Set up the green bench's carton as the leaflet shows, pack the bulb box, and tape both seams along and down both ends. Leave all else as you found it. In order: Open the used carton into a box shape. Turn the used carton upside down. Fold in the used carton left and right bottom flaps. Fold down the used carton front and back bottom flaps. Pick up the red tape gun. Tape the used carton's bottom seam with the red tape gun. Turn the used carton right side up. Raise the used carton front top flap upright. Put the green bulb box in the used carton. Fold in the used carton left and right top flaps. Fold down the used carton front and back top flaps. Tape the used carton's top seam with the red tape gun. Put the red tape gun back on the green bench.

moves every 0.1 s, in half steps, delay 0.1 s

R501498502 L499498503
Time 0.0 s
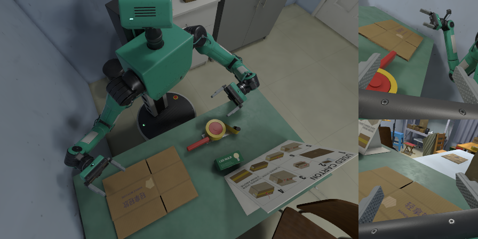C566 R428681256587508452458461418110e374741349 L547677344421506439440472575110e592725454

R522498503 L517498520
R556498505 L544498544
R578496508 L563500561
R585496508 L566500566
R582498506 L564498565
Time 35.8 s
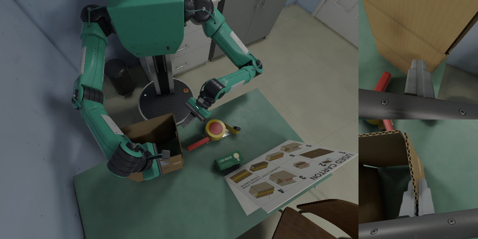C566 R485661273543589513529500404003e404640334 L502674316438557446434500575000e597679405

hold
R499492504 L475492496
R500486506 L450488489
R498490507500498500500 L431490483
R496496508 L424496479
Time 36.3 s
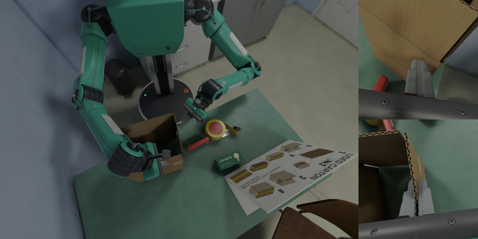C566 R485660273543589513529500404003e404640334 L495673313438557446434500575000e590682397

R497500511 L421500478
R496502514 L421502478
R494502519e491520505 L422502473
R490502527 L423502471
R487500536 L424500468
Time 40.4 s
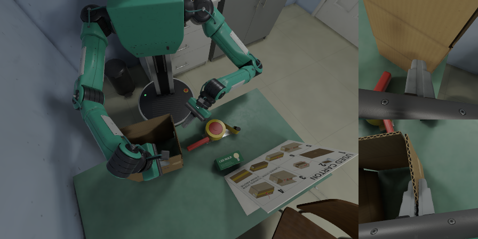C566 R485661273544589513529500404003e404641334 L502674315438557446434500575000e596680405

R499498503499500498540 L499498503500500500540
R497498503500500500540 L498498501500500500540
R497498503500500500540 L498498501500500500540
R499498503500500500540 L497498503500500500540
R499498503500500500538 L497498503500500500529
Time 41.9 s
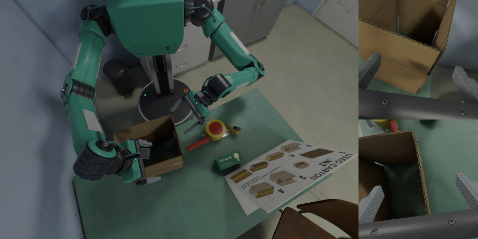C566 R471636269550585515529500404110e399628333 L495653314426554461453500588110e593671391

R425448491507500477500e465498501
R412474489508500472500
R403492486509500470500
R405498487509498470500
R410514490510498472500
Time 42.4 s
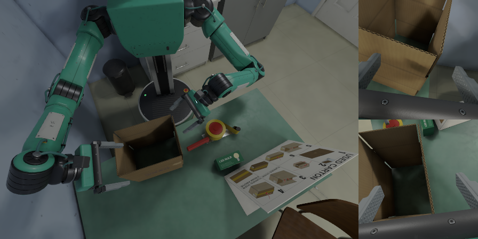C566 R447631265570568522530499405110e385632334 L495653314426554461453500588110e593672391

R421534490508498474500
R438562491506500479500
R458582495504500486500
R474592498504500492500
R480588498503500495500
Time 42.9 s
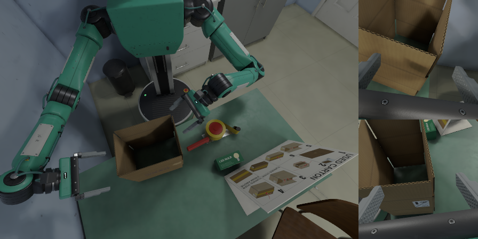C566 R434651262580555525530500405110e376645337 L495653314426554461453500588110e593672391

R490554501
R497516503
hold
hold
hold
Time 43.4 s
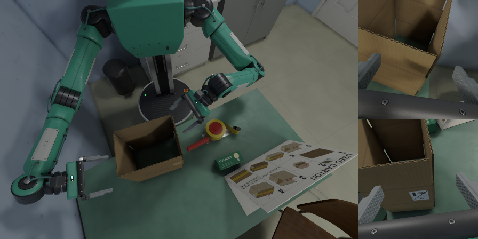C566 R433656262580555525530500405110e375648338 L495653314426554461453500588110e593672391

hold
hold
R501498504
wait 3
R531508511499498498500 L479506494
R559516518 L458516487500498500500
R566516520500498500500 L446516484
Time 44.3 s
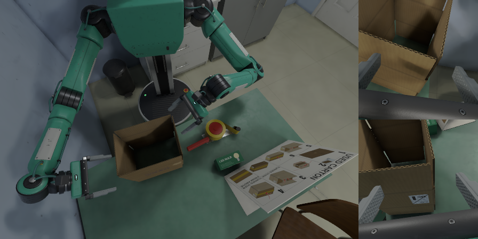C566 R441659265580554526531500405110e377651338 L489655312426554460453500588110e590673388

R557514519e528522501 L444512485500498500500
R550518517e526522502 L448512488506494506500
R543526515e522524503 L453516490513490515500
R529532511 L463518491519486519500
R520534504 L476518491521484520500
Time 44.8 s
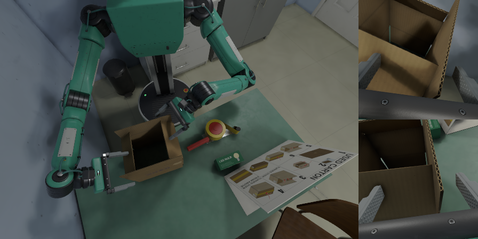C566 R451664268580554527532500405110e382657339 L478658308425551458446489584110e580678383

R515540493 L489520497524484522500
R515546480 L496522501526484521500
R514548472 L501522504528486520500
R513552470 L503520503527486518500
R507530483 L507514502520490510500
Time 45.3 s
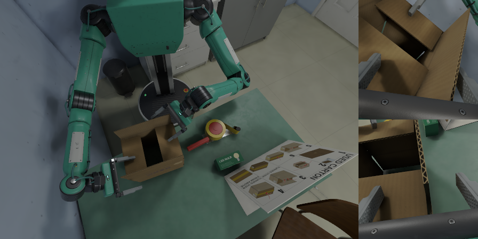C566 R455674263580554527532501405110e389656338 L477662307421545457440462571109e578684387

hold
R497500503
hold
hold
R499486503490500501460
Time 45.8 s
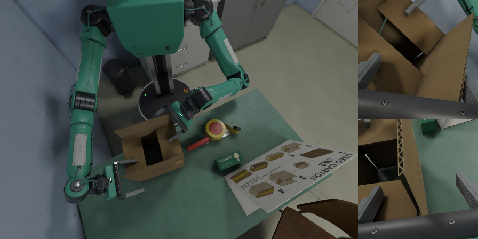C566 R456675262580554526531500405110e389656338 L477662308421545458440459569109e578685387

R501472504483500499460 L505504503504496501500
R499478504487500500460 L504500499514492504500
R499492503496500499460 L505496496522488510500
R498500501498500501460 L506494492525486511500
R499500503498500501460 L505496490522488510500
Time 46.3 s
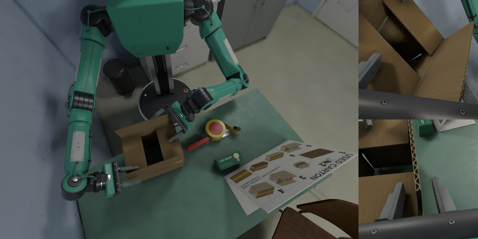C566 R456671263580556522531493405012e386657339 L477661306421544458439447558109e576685386

L507496489517490507500
L507496489515490506500
L506498487515490506500
R499500503 L506498487512492504500
L505500490
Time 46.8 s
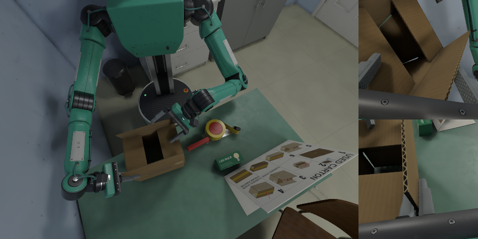C566 R456671262580556521530493405003e386657339 L478660303421545458439438549109e575685385

L504500494504496501500
hold
hold
R499500504486498496500 L504510492508498491490
R497500505472498490500 L508518485511498484490
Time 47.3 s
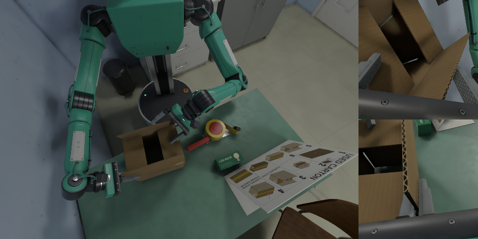C566 R456671262581556517530486406003e385659339 L479660302423549459436439547099e575683383

R497500505465498489500 L508522480510496486490
R497502505465498489500 L510522480506496492490
R499502504465496489500 L510522480504498494490
R499502504463496489500 L508524480503498497490
R501502504462496487500 L507526483501498497490
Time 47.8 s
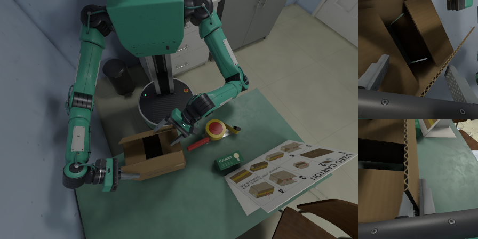C566 R456671263586551502527458413005e377668345 L480663298425554461433440545079e574681380

R502502506462496487500 L506528485501498497490
R502502506463496489500e495540523 L505522490501498497490
R501502504463496489500 L505514496499498498490
R501502504463496489500 L504512499499500498490
R501502504463496489500 L504510499501500497490
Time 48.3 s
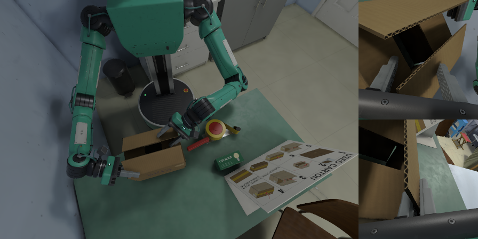C566 R456671263591539486521428434006e374678352 L480666296425553460433440545052e573682381

R501502504463498489500
R501502504463498489500
R501504504463498489500
R503506501463498491500
R503504501463498491500
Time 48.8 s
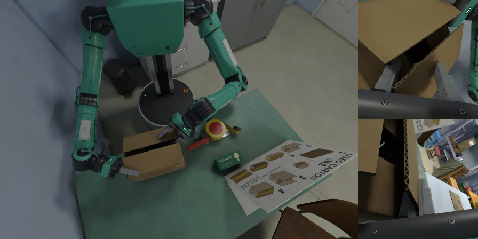C566 R455671263594523477512409460004e373687358 L480666296425553460434440545051e573682381

R503504501465498490500
R503504501477498493500
hold
hold
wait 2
R503502501506500500500
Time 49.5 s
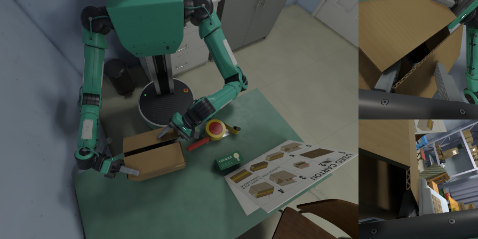C566 R455671263595519475510405469003e374690360 L480666296425553460434440545051e573682381

R503502501521500506500
R502502499528498510500
R502502499531498511500
R502504499532498513500
R501504502532498515500e508468474
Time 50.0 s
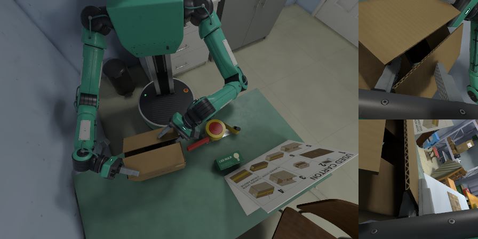C566 R456671263594529481515416448003e373683355 L480666296425553460434440545051e573682381

R501504502532498515500
R501504502533498516500
R501504502535498516500
R501504502533498516500
R501504502519498513500
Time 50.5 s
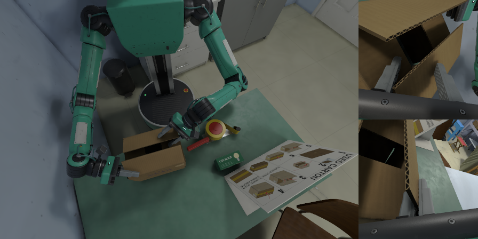C566 R456670263590543493523441423003e375675349 L480666296425553460434440545051e573682381

hold
hold
L501498502500500500500
hold
hold
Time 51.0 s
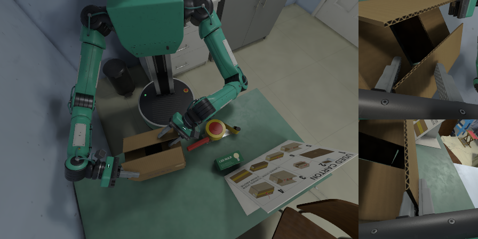C566 R456670263590544495523443421003e375674348 L480665297424552461435439545050e573682381

hold
L501498502500500500500
hold
hold
hold
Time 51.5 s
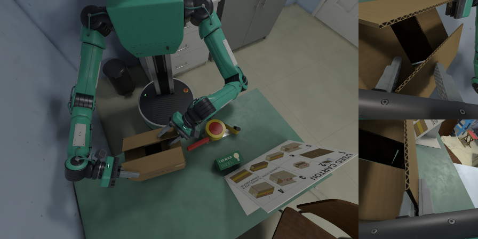C566 R456670263590544495523443421003e375674348 L480664297424552461435439546050e574682381

R499504504500498506523 L500504500500498500506
R500504506
R498500507 L502504499502500499500
R498496507
R495492510
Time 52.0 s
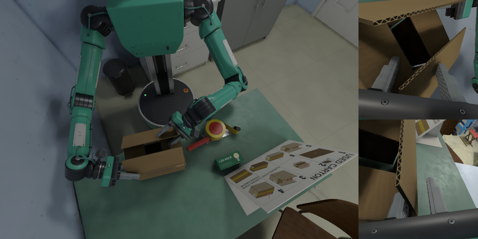C566 R456670263589545495525444421026e375674348 L480664297424552461435439546056e573682380

R489480516 L503504501
R478464524 L503502501499498498500
R459452524 L503496508503496495500
R442444523 L501488515
R434440522 L497478522501498496500
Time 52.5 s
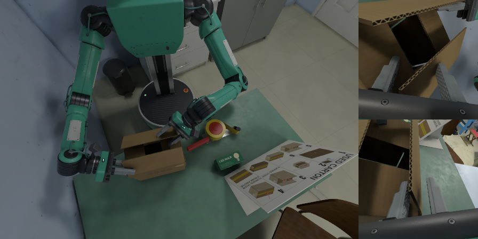C566 R449662268589546495525444421026e367672350 L480663297425553460434440544056e574681380

R440444522 L495472529
R465464514 L499468536
R489488506 L511466540
L537460541
L562450541
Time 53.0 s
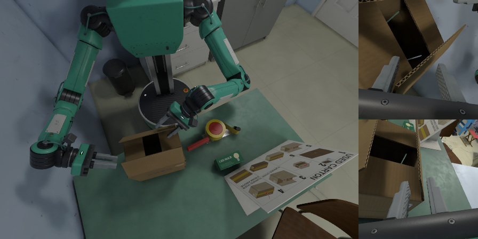C566 R439653271589546496525444421026e361669351 L481656306426554460432441544056e579678381

R501498504 L573444541
L566448539
L540468525
hold
hold
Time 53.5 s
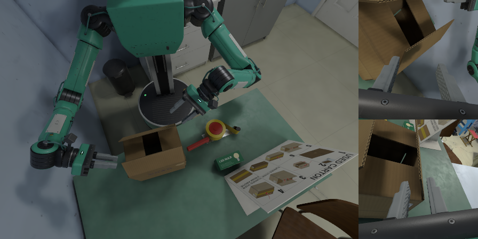C566 R439653271589546496525444421026e361669351 L495644315426554460432441544056e588672387

hold
R478466505500500500534 L499498503500500500504
R462440506 L501498504
R470454506
R491486503
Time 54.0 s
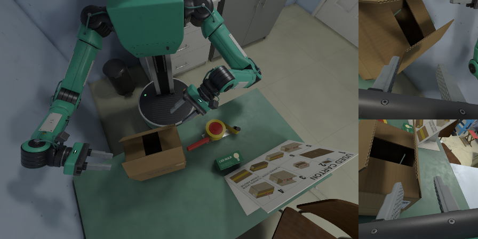C566 R434645271589546495525444421060e359665350 L495645315426554460432441544056e589672387

hold
hold
hold
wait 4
L501498504
hold
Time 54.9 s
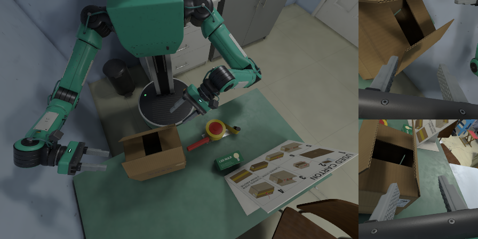C566 R433645271589546496525444421060e359665350 L495645315426554460432441544060e589672387

hold
hold
B498503500
B493513501
L503498503 B485526501
B478537502
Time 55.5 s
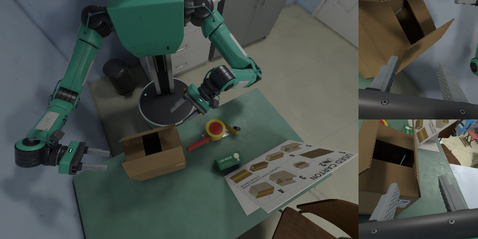C566 R436646273589546496525444421060e364665354 L498645316427555460432441544060e594672391

B474545502
B472549502
B472548502
B475543503
R496498501 B480535502
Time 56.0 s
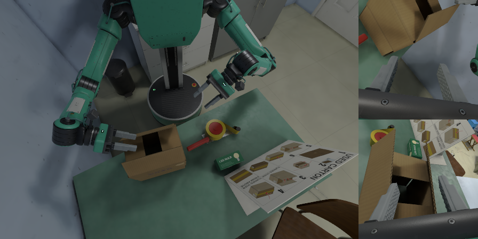C566 R462645291589546496526444421060e388665370 L524645335427554459432441543060e618672409

B486524501
R493502498500500500500 B494511501
hold
hold
hold
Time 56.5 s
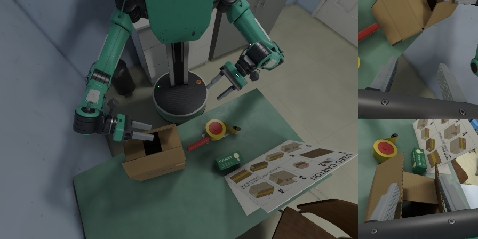C566 R470645296589546497526444422060e394665374 L532645340427555459432441543060e623673414

hold
hold
hold
hold
hold
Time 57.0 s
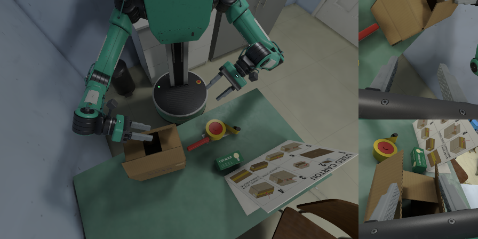C566 R470645296589546497526444422060e394665374 L532645341427554459432441543060e624672414

hold
R526480508501502515500 L497498541
R551466515501506529500 L492498578
R565460518499506534500 L492496595
R563472517501506534500 L492496589
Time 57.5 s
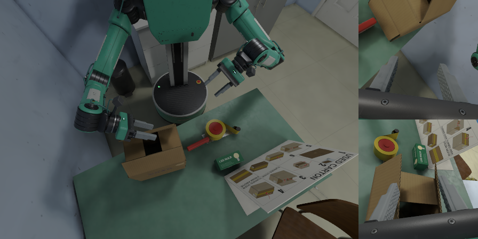C566 R479640298579561494533449421060e398657369 L530645354427555459432441543060e628673419

R559494514501506535500 L494498552
R557518513501506535500 L497500518
R555544513501506534500
R556564515500506532500
R554574516500506532500
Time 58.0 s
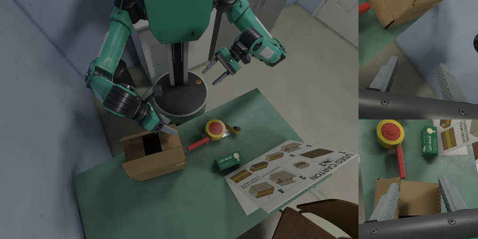C566 R495648302555583492543463418060e408648363 L529645360427555459432441543060e629674422

R554576516500506532500e555508488
R553576514500506532500
R553578514501506534500
R553574514500506532500
R552572517500506532500
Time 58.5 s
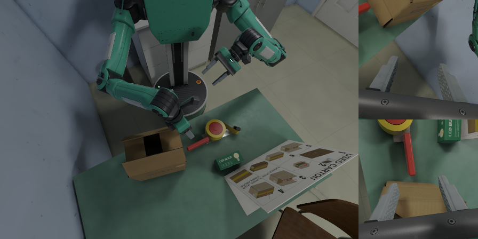C566 R509667305530595490548476416060e424649361 L529645360427555459432441543060e629673422

R552572517500506532500
R551572515502506531500
R553574514502506531500
R553572514500506532500
R551570515500506532500
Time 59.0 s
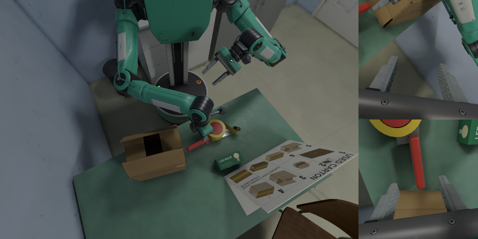C566 R525690309496599490548493413060e447648361 L529645360427555459432441543060e629673422

R547564516499506530500
R528538510500502519500
hold
R494498502
hold
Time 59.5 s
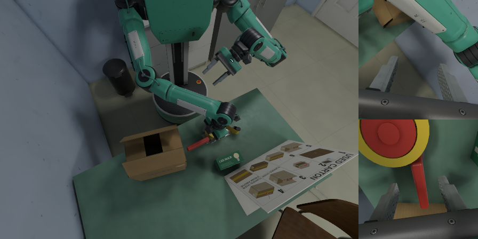C566 R532699311481598491547501412060e462648364 L530645360427554459432441543060e629673422

R499498503
hold
R501498502
hold
hold
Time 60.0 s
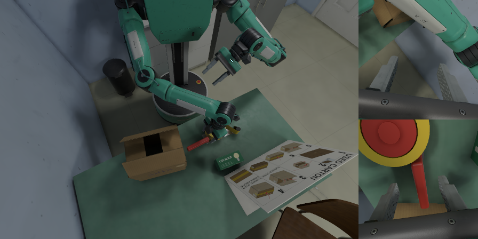C566 R532700311481598491547500412060e462648364 L530645360427554459432441543060e629673422

R488530496500502500500
R480560490e499536511
R480566490
R485556494
R488550496497500499500
